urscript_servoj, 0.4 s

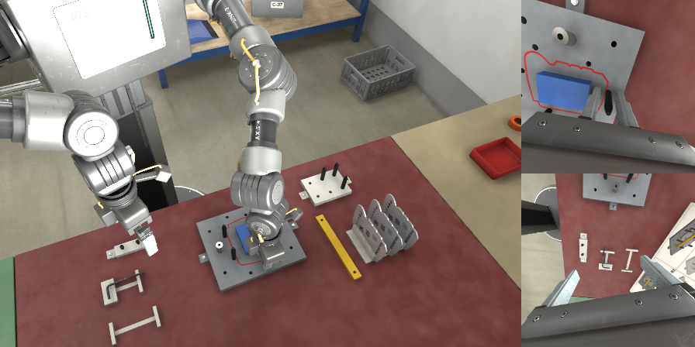R joints 116 24 -122 118 -61 12 -93, 464 -186 229, 0 0 -100, 100 6 0, 110. L joints 83 -9 -124 46 -61 17 45, 608 40 33, 0 0 -100, 96 -28 0, 28. Torso joints 850. Camera 914 -244 911, -47 40 -79, 63 78 2
servoj([2.0306, 0.4128, -2.1332, 2.0601, -1.0622, 0.2108, -1.6258]) # right
rq_move(0) # right
servoj([1.4547, -0.1544, -2.1607, 0.8023, -1.0631, 0.2942, 0.7834]) # left
rq_move(190) # left
set_torso([0.850])

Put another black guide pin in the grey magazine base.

servoj([2.0308, 0.4118, -2.1326, 2.0610, -1.0624, 0.2105, -1.6240]) # right
servoj([1.4987, -0.1200, -2.1234, 0.8819, -1.0918, 0.2749, 0.8046]) # left
